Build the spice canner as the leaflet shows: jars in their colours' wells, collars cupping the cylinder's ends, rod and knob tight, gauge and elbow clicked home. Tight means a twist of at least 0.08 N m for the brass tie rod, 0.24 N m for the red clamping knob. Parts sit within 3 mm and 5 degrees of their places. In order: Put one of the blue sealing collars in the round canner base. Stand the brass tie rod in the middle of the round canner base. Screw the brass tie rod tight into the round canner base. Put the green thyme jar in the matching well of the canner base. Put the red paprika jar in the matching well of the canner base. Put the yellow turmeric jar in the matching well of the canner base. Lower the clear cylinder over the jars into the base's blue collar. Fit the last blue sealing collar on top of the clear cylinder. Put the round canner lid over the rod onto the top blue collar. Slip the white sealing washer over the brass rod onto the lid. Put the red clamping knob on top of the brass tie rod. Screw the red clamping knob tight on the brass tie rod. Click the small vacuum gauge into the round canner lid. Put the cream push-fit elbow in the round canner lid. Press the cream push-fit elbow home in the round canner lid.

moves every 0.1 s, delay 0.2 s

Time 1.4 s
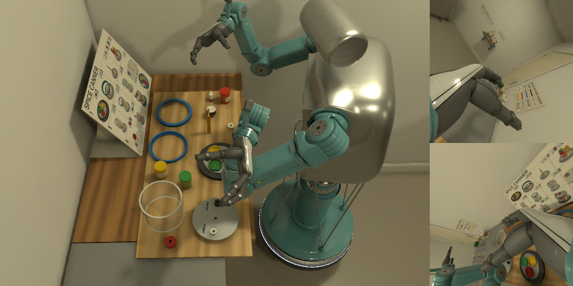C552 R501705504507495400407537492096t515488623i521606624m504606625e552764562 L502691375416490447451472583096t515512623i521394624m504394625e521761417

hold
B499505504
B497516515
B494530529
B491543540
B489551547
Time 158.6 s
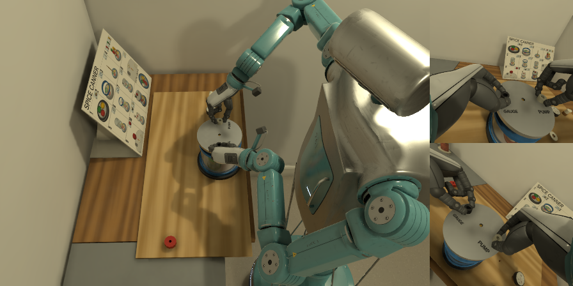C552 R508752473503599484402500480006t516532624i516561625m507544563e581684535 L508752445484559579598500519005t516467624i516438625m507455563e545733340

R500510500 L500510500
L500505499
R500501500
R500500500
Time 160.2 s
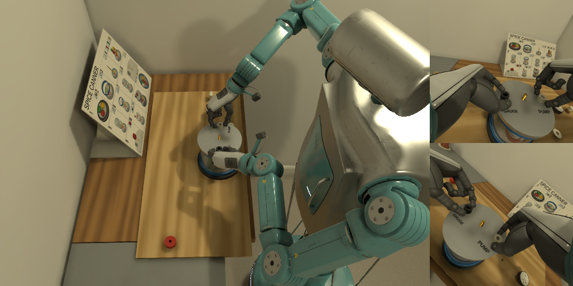C552 R508756473503599485402500480017t516524624i516570625m507544565e580687534 L508757445484559579598500519016t515474624i516430625m507456566e546734340

Ri500499500m500500506 Lt500502501m500500505
Rm500500504
Ri500497500
Rt500499500m500500502
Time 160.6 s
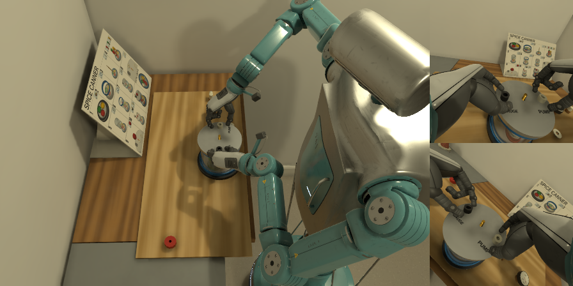C552 R508756473503599485402500480025t515519624i515574625m507544572e580687534 L508757445484559579598500519019t515477624i515429625m507457573e546734340

Rt500499501
Rt500500501
Lt499500499
Rt501506499i501494499m500500499
Rt501512498i501488498m500500497e504508499
Rt502517497i502484497e507513498
Rt500499501i499505501m500500501e507515497
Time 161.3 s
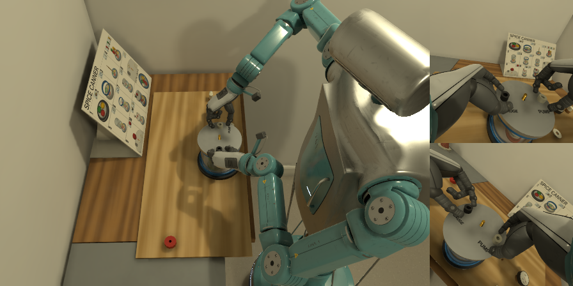C552 R508756473503599485402500480020t515521624i516569625m507544574e581688534 L508757445484559579598500519020t515477624i515429625m507457574e546734340

Re508516497
Rt499490502i499512502e510520496 Lt500500501
Rt499492501i500504501e511523494
R500501500t499493500e512528491
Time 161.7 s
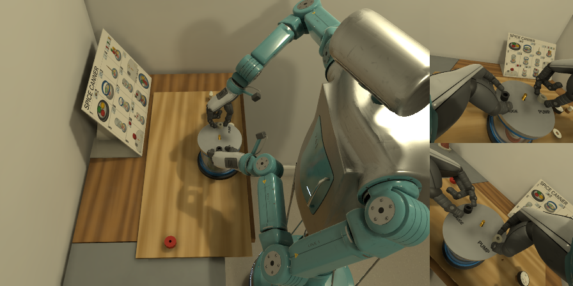C552 R508756473503599484402500480015t516526624i515570625m507544574e584695533 L508757445484559579598500519020t515477624i515429625m507457574e546734340

Re514533488
Re515537484
Ri499499499e514540479 Lt500501500
Re513541475
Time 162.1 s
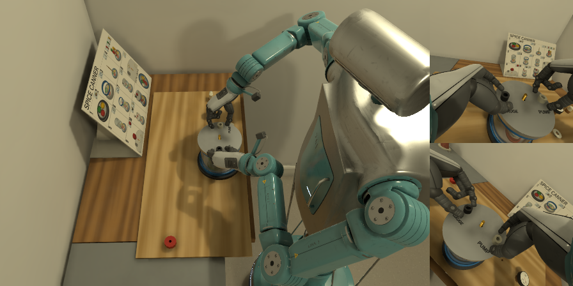C552 R508756473503599484402500480023t515520624i516572626m507544574e590708528 L508757445484559579598500519020t515477625i515429625m507457574e546733340

Rt500500501e511541471
Rt500500501e508540467
Rt500501500e506539463
Rt500501500e503537460
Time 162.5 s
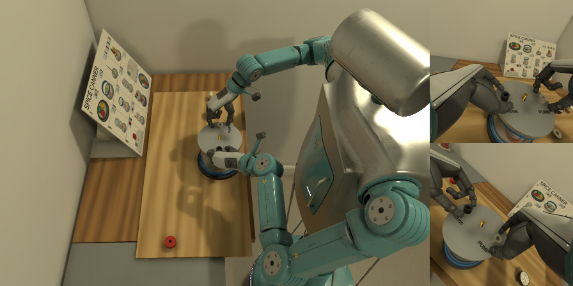C552 R508756473503599484402500481023t515520625i515571625m507544574e594724517 L508757445484559579598500519020t516478625i515429625m507457574e546733340

Rt500501500e500534457 Lt499501499
Rt500501500e497530455
Rt500501500e494527453
Rt500502500e491523452 Lt500499500
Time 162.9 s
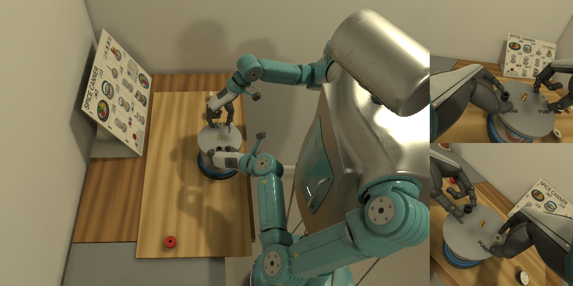C552 R508756473503599484402500481022t515521625i515571625m507544574e594738499 L508757445484559579598500519020t515478624i515429625m507457574e546733340

R499501499e492516462
Re496507480
hold
hold
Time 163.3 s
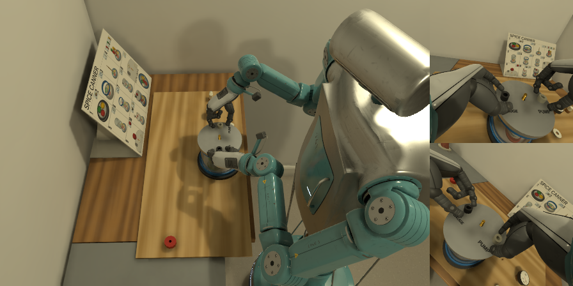C552 R508756473503599484402500481021t515522625i515571625m507544574e592745486 L508757445484559579598500519020t515478624i515429625m507457574e546734340

Rt500501500
hold
R499498499 L500497500
R499490499 L500489500
R499482502498501501500t500495500i500505500 L499484495500499500500
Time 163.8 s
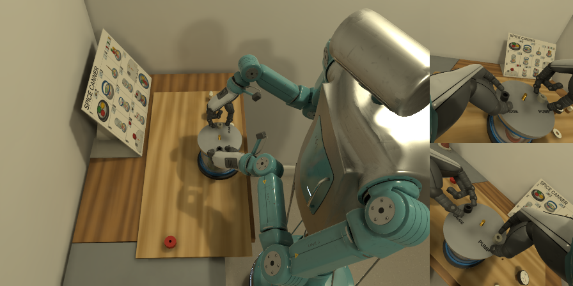C552 R509756473504599485402500480019t515523625i515571625m507544574e591745485 L508756445484559579598500519020t515477624i515429625m507457574e546733340

R502481510495503501500 L499485483500497500500
R506487518491506500500 L500490468500495500500e502499474
R509494525487509500500 L501499456500494500500e507500463
R510499529484511500500 L501505449501493500500e512501457
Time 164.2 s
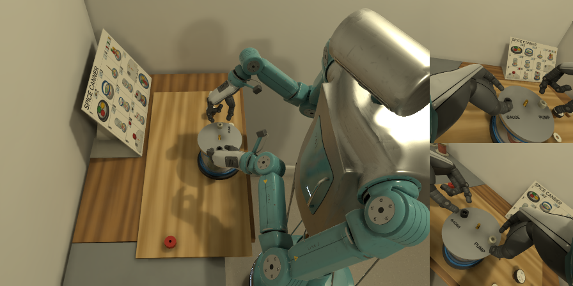C552 R509749477502597478401498485026t515519625i515576625m507544574e590744487 L508751438481559578597500523020t515477624i515429625m507457574e545733334

R511500530484511500500 L500507446501493500500e516500455
R511502530485511500500 L500507446500493501500e518497455
R511505529485510500500 L500507446500492501500e520494456
R510511528486510500500 L500507446501492500500e522491457
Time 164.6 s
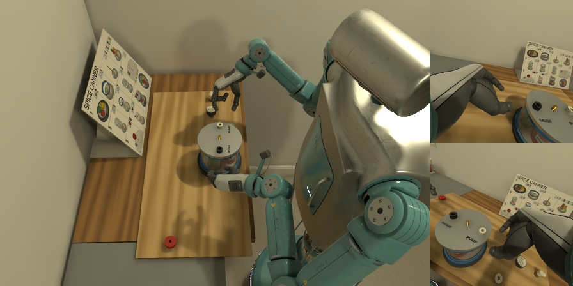C552 R514749488496590456400496502027t514518625i515576625m507544574e595745485 L507753416473558577594500533020t515477624i515429625m507457574e551732315

R509520525487509500500 L500507447501492500500e522488458
R508530521489508500500 L500507447500493500500e523485460
R507541517491507500500e514500495 L500507448500493500500e523482463
R506548515492506500500e514499498 L500506454500494500500e520482469
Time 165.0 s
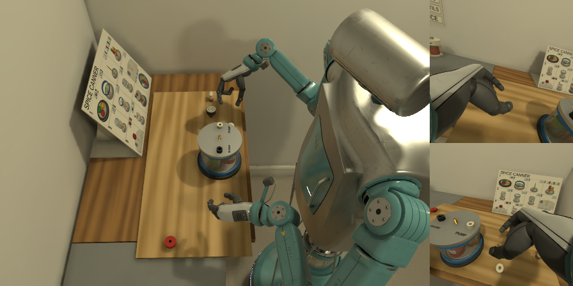C552 R518756498489579440401497515027t514518625i515576625m507544574e598745483 L507756393465558574590500543020t515477624i515429625m507457574e560727297

R506552514493505500500e506500497 L501505467500495500500e515486479
R505547512495504500500 L500503481500497500500
R503534509497503500500 L499502492
R502520505498502500500
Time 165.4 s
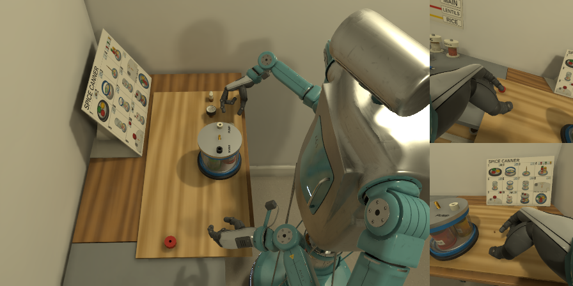C552 R520777504484572433403499523027t514518625i515576625m507544574e601745482 L507758378460558571587500549020t515477624i515429625m507457574e567721287

R501509503
R500503501500501499500
hold
R500500500
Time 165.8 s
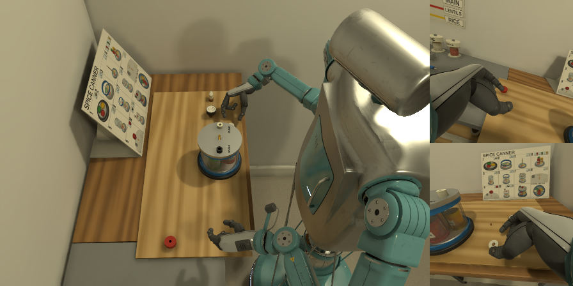C552 R520782505483571431403500525027t514518625i515576625m507544574e601745482 L506758377459558571587500550020t515477624i515429625m507457574e567721287

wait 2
R500505497
R499510495e503500500
R498513493e506499502
R499514493e504499501
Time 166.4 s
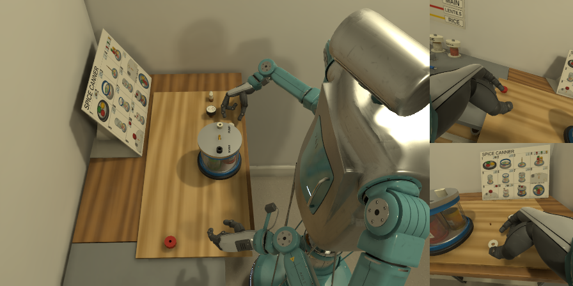C552 R520783504483571432403500525027t514518625i515576625m507544574e601745481 L506758377459558571587500550020t515477624i515429625m507457574e567721287

R499513493e502500499
R499510494e502500500
R499506497e502500501
hold
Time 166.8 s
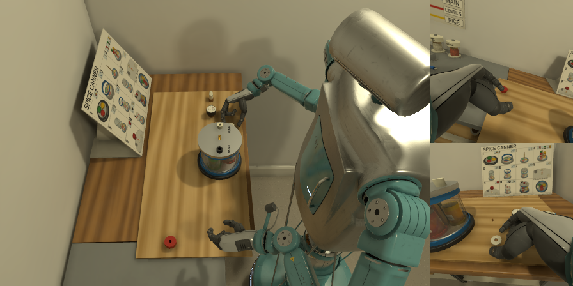C552 R520789501483571431403500525027t514518625i515576625m507544574e602745482 L506758377459558571587500550020t515477624i515429625m507457574e567721287

hold
Rt499504500i500498500
Rt499507500i500496500
hold
Ri500496500 L500500500
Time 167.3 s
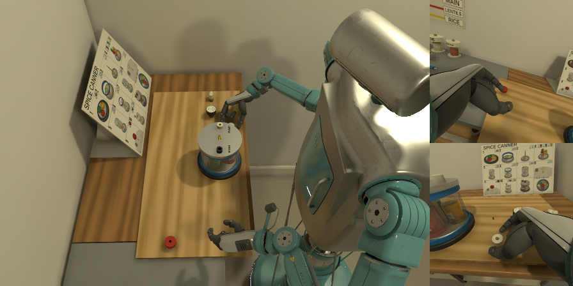C552 R520789501483571432403500525026t516519625i515575625m507544574e603745482 L506758377459558571587500550020t515477624i515429625m507457574e567721287

Rt499506499i500496500
Rt499505499i500496500
Rt499505500i500495500
Rt499504500i500495500
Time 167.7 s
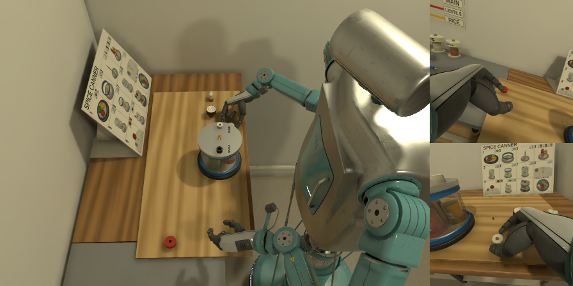C552 R519789501482571432403500525018t516525624i515572625m507544574e603745482 L506758377459558571587500550020t515477624i515429625m507457574e567721287

Ri500495500
Rt499505500i500495500
Ri500494500
Rt499505500i500494500
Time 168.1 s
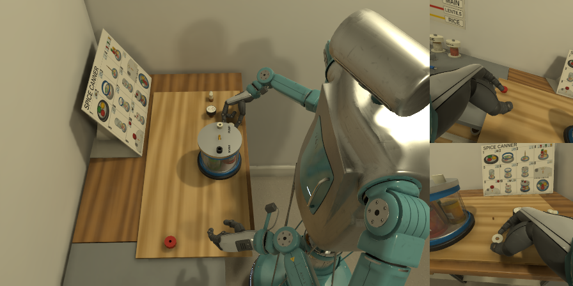C552 R520789501482571432403500525013t516528625i515568626m507544574e603745482 L507758377459558571587500550020t515477624i515429625m507457574e567721287

Rt499500499i500493499
Rt500505498i501495498
Rt500509497i501491497m500500497
Rt500511498
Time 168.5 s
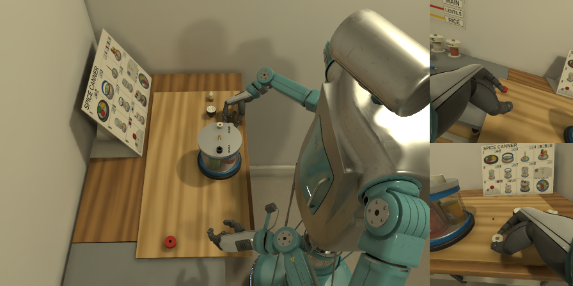C552 R519789501482571432403500525011t516528625i515565626m507544574e603745482 L506758377459558571587500550020t515477624i515429625m507457574e567721287

Rt500510498m500500497
Rt500509498m500500497
Rm500500497
hold
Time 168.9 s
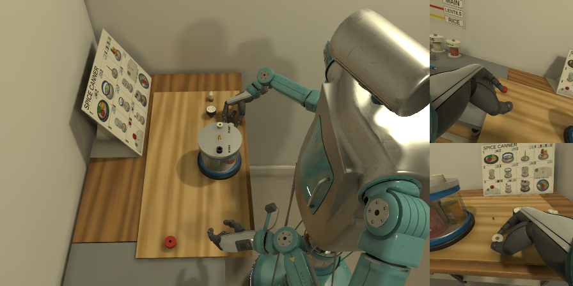C552 R520789501483571432403500525010t516530625i515565625m507544569e603745482 L507758377459558571587500550020t515477624i515429625m507457574e567721287

Rm500500497
hold
R500498500m500500497
R500493500
R500482499t500508498i501493498m500500497
R500470497500499500500t500505499i501496499m500501498
R499460496m499500500
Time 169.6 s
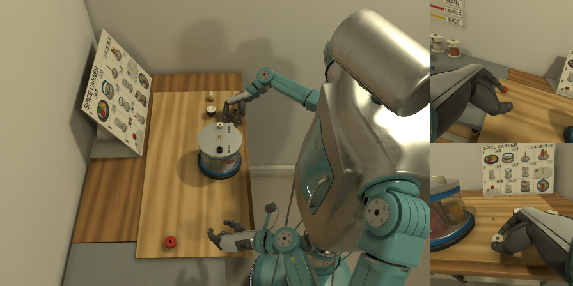C552 R519787501483571432403500525010t516530624i515565625m507544566e604745482 L506758377459558571587500550020t515477624i515429625m507457574e567721287

R498454496500498500500m499500502
R498453494t500506499i501494499
R497453493499497500500t500507499m500500501
R497458489499497500500t500508498i500492498
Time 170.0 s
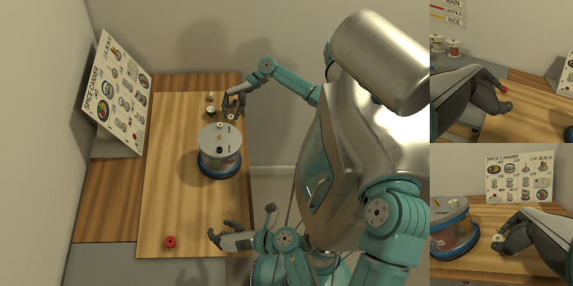C552 R519770499484571432403500523010t516530625i515566625m506544565e607743485 L506758377459558571587500550020t515477624i515429625m507457574e567721287

R495465484500496501500i501491498m500500499e493499505
R492474475500495501500t501508498m500501498
R490482468499494500500
R488490462499493500500m500501498
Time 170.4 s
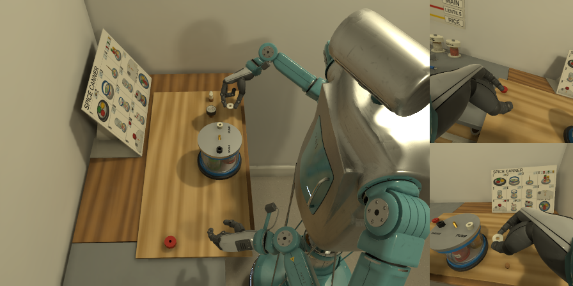C552 R517754494487571431402500518010t515530625i515566625m506544565e604743487 L506758377459558571587500550020t515477624i515429625m507457574e567721287

R487496457499493500500
R486499454500493500500
R486500453500492500500i501492498e485506486
R487503459500493500500t501507498i501493498e486506486
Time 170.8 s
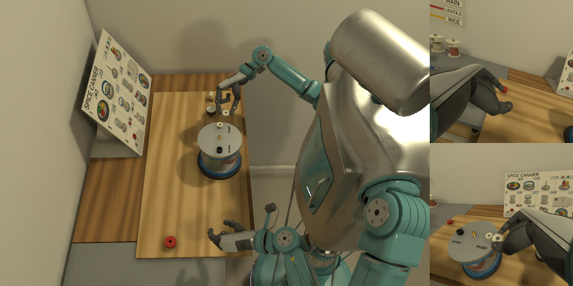C552 R512750477494571430400500509010t516530625i516566626m506545563e600745485 L506758377459558571587500550020t515477624i515429625m507457574e567721287

R491508470500495500500t500506498i500494498m500500501e491504488
R495509482500497500500t500504499i500495499m500499502
R498505492m500499503
Rt501505499m500499503
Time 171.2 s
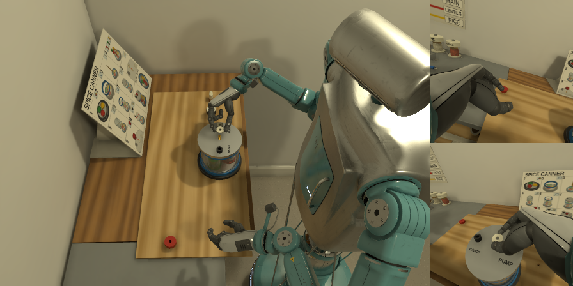C552 R508752462501571430400501500010t516530624i515566625m506545563e596746480 L506758377459558571587500550020t515477624i515429625m507457574e567721287

R499500500m500500503
hold
R500500500
hold
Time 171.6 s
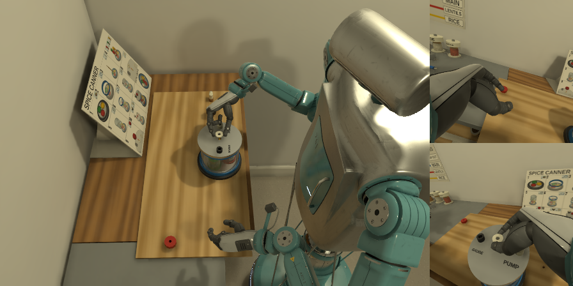C552 R507753460501571430400500499010t516530624i515566626m506544567e596746479 L506758377459558571587500550020t515477624i515429625m507457574e567721287

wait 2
R501501500499500501500
R502502501498500502500e507499505
R501504501e508497509
R500507500e506497508
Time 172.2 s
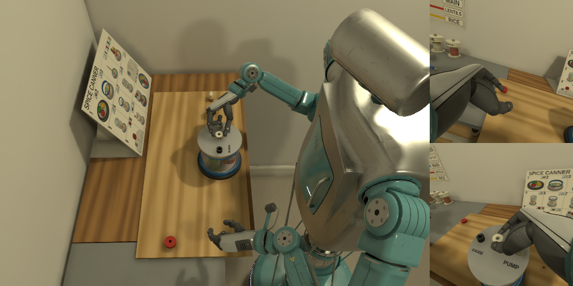C552 R508753460500570429400499499010t516530624i515566626m506544567e597746480 L506758377459558571587500550020t515477624i515429625m507457574e567721287

R500508500
R500508500
R500505500
hold
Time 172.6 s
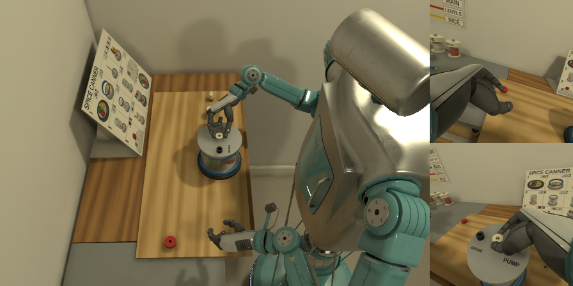C552 R508756461500570428400499499010t516530624i515566626m506544567e599746482 L506758377459558571587500550020t515477624i515429625m507457574e567721287

hold
Rt499503499i500496499
Rt500501500i500499500
Rt500499500i500501500
Rt500499500
Rt500498500i500502500
Rt500497500i500503500
Rt500493500i500506500m500500501
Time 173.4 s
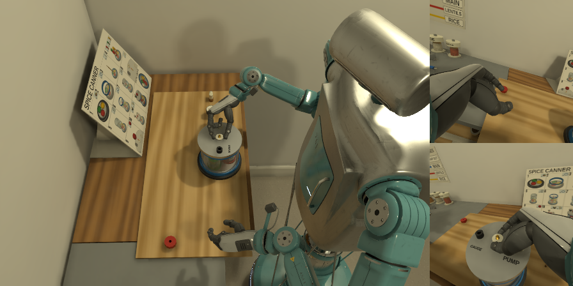C552 R508756461500570428400499499012t516529625i515567626m506544567e599746482 L506758377459558571587500550020t515477624i515429625m507457574e567721287

Rt499492500i500507500m500500502
Rt499492500i500506500m500500502
Rt498494500m500499505
Ri500499500
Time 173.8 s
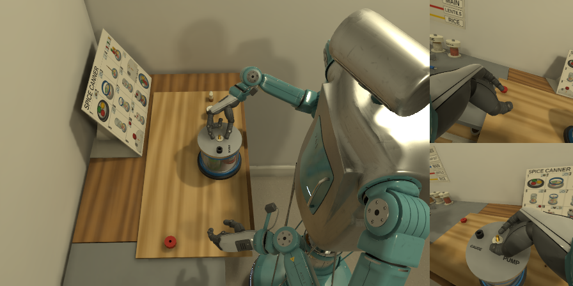C552 R508756461500570428400499499021t516522625i515573626m506544569e599746481 L506758377459558571587500550020t515477624i515429625m507457574e567721287

Ri500497500m500500504
Rt498499500
hold
Rt497500500
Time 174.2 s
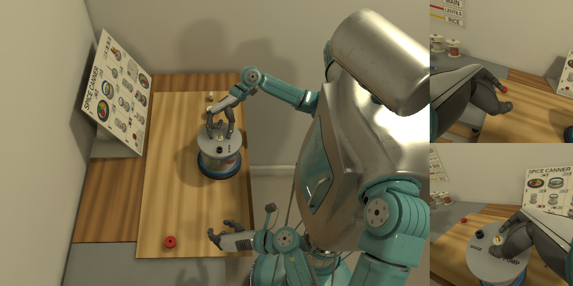C552 R508756460500570428400499499025t516519624i515574626m506543573e599746482 L506758377459558571587500550020t515477624i515429625m507457574e567721287

hold
R500497502t497501500
R500490505
R500484508t499502500
R500482509t501502500
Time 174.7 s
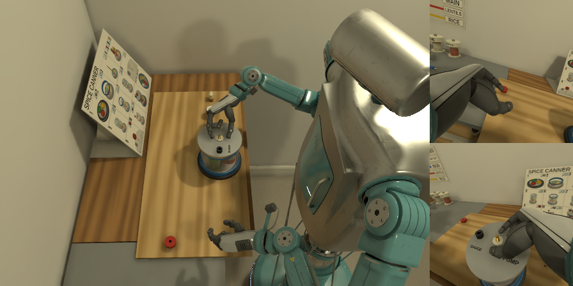C552 R508755461500570428400499499023t513520624i515573626m506544574e599745483 L506758377459558571587500550020t515477624i515429625m507457574e567721287

R500485507t502501500
hold
hold
hold
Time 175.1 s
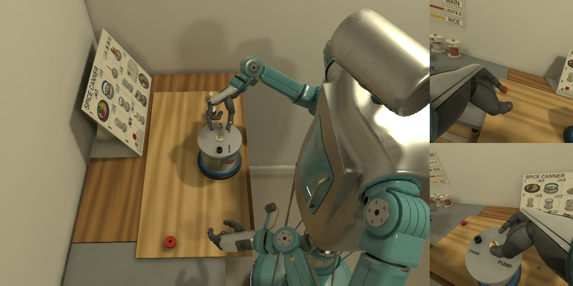C552 R508749464500570428400499499022t515521624i515573626m506544574e597744486 L506758377459558571587500550020t515477624i515429625m507457574e567721287

Rt500499500i500502500m500500501
Rt500492501i501510501m499501510
Rt500481501i503520501m498513534
Rt500472500i506524500m499542548
Rt500474498i505520499m499557540
Ri506515497m502546518
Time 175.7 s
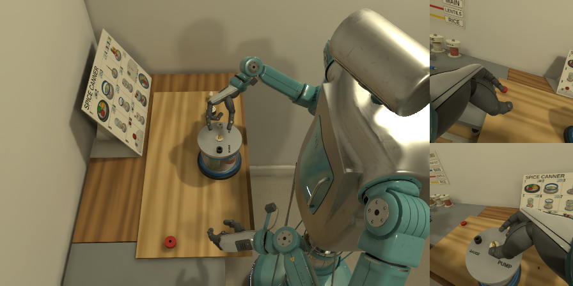C552 R508749464500570428400499499042t515510626i517587627m505547596e597744486 L506758377459558571587500550020t515477624i515429625m507457574e567721287

Rm502528502
Rm502512499
hold
hold
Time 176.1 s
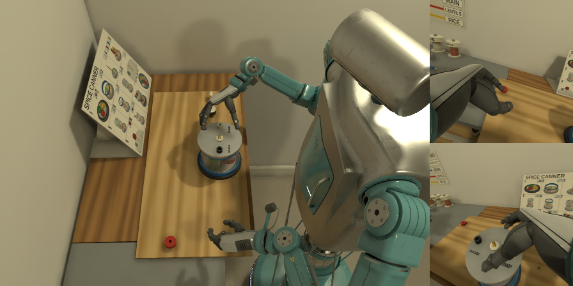C552 R508749464500570428400499499096t515489623i524605624m506602625e597744486 L506758377459558571587500550020t515477624i515429625m507457574e567721287

Rm500501500
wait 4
R496496493502498501500t500509501i500491501m500495500 L500500494500496500500
R492492483504496502500t500514501i500485501m500490500 L501500488500493500500
R485487470507493503500t500515501i500485501m500488500 L502500481500489500500
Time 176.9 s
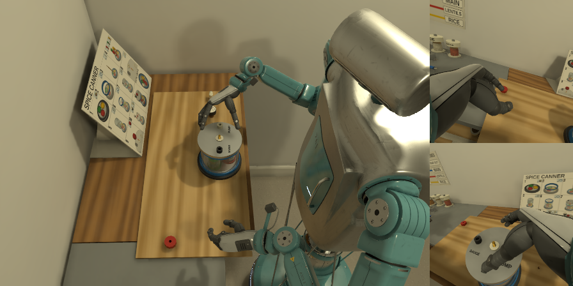C552 R508749464500570429400499499096t515488623i524606624m507606625e596744486 L506758377459558571587500550020t515477624i515429625m507457574e568721287

R480485458510490504500t500513500i500487500m500488500 L502500476500486500500
R476490452511489505500t500512500i500489500m500488500e460500491 L502500474501484500500
R475498451512489505500t500507500i500495500m500488500e460500485 L501500475500484500500
R474508450512489505500t500503500i500499500m500499500 L501500480500487500500
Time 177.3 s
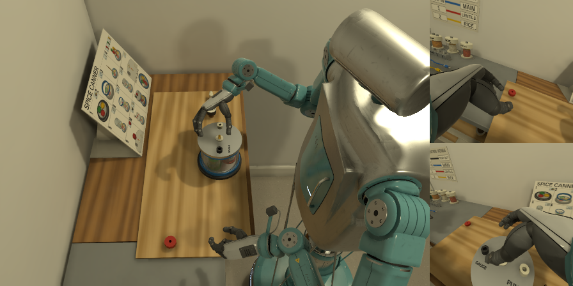C552 R501744450504578438401495487069t515506624i524587625m507592625e583744485 L507758368448558563577500564020t515477624i515429625m507457574e572722286

R474514451512488505500t500506500i500497500m500499500 L501500486500491500500
R473517451511488506500t500501500i500498500m500498500 L500500492500495500500
R473518450511488506500t500501500m500497500e465491485 L500500497
R473519450511489505500t500505500i500497500m500495500e462486490
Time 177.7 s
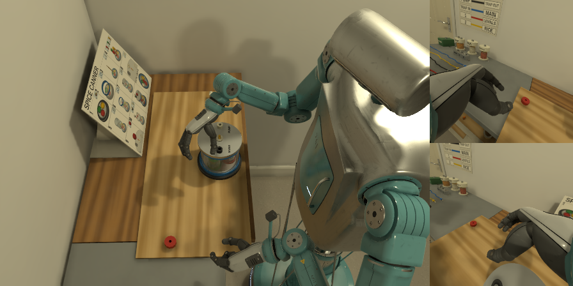C552 R490748430508588453405492469057t515513624i524582625m507587625e567743477 L507758360438557553565500576020t515477624i515429625m507457574e574723286

R474520451512489505500t500499500i500499500m500497500e461483489
R476521451512489506500t500499500e461480487
R478523452511489506500i500501500e462477484
R481528454511489505500e469480475
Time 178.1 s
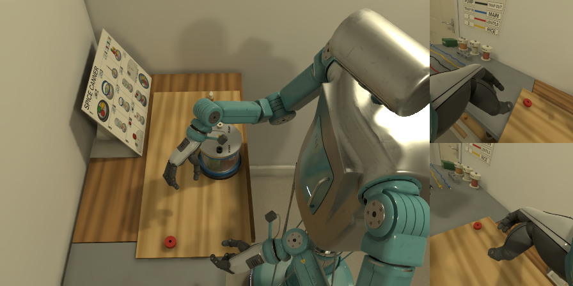C552 R479757410508595471413493452051t515515624i524580625m507582625e550736472 L507758360437558553564500577020t515477624i515429625m507457574e574723286

R484533455511489505500
R489536456511489505500
R492535459510489505500e486484459
R495528469508491504500e487483470
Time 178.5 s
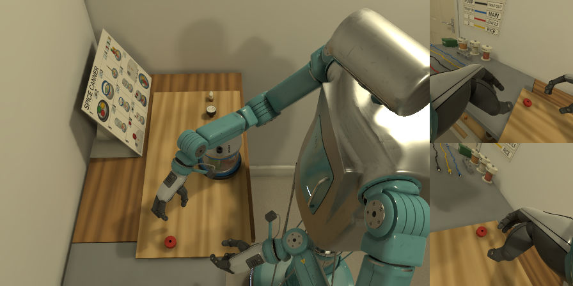C552 R471769391504599489422497437054t515512624i524581625m507581625e539728458 L507758360437558553564500577020t515477624i515429625m507457574e574723286

R497519481505495503500e490485481 Le497498499
R499510491e494491492
R499504496500499500500e496495498
Re497497501
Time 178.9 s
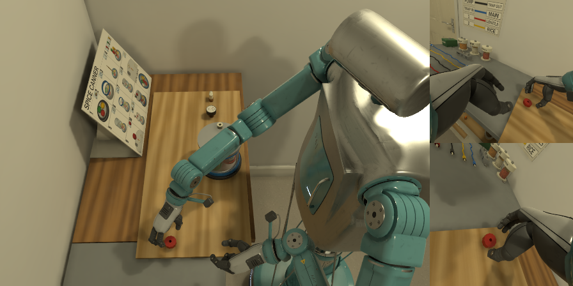C552 R469779381500600500430500429054t515512624i524581625m507581625e535723450 L507758360437557553564500577020t515477624i515429625m507457574e574723286

hold
hold
hold
R501505500e499498501
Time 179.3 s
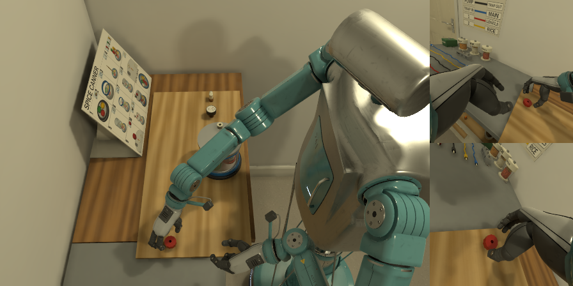C552 R468780380500600500430500428054t515512624i524581625m507581625e534721449 L507758360437558553564500577020t515477624i515429625m507457574e573723286

R501510500e498497500
R500514500e498497498
R500515499e498497496
R500513499e498497496
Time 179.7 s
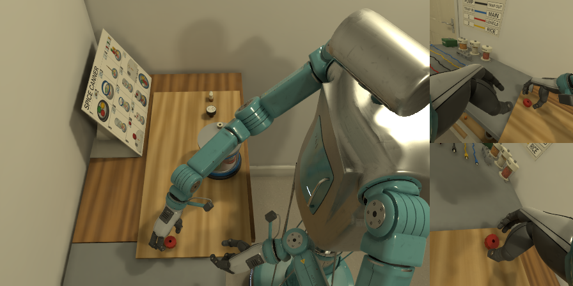C552 R468783380500600500430500428054t515512624i524581625m507581625e533720449 L507758360437558553564500577020t515477624i515429625m507457574e573723286

R500509500e499497497
R500505501
R500502500
hold
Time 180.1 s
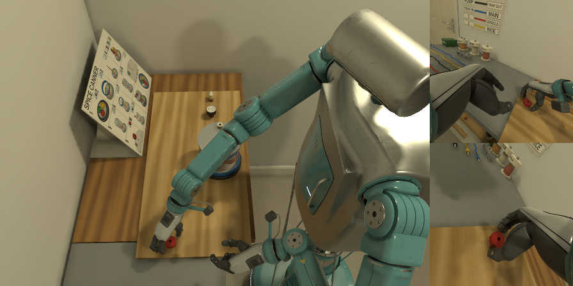C552 R468787380500600500430500428054t515512624i524581625m507581625e533719447 L507758360437558553564500577020t515477624i515429625m507457574e573723286

Rt500503500i500497500m500497500
Rt500505500i500495500m500495500
Rt500505500i500495500m500495500
Rt500505500i500495500m500495500
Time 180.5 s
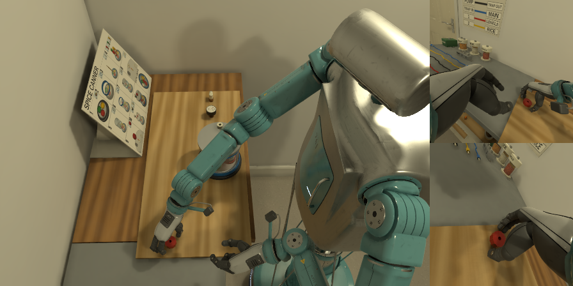C552 R468788380500600500430500428049t515514624i524579625m507579625e533719447 L507758360437558553564500577020t515477624i515429625m507457574e573723286

Rt500504500i500495500m500495500
Rt500504500i500495500m500495500
Rt500504500i500495500m500495500
Rt500504500i500495500m500495500
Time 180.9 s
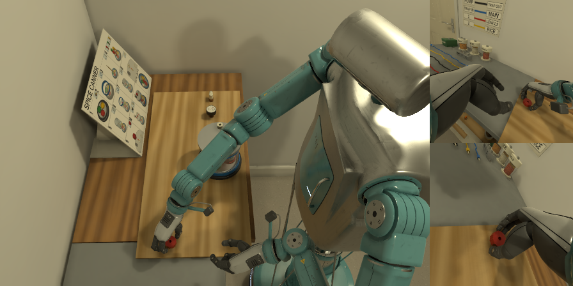C552 R468788380500600500430500428039t515519624i524573625m506574625e533719447 L507758360437558553564500577020t515477624i515429625m507457574e573723286

Rt500504500i500495500m500495500
Rt500504500i500495500m500495500
Rt500499500i500495500m500501500
Rt500504499i500499500m500498499
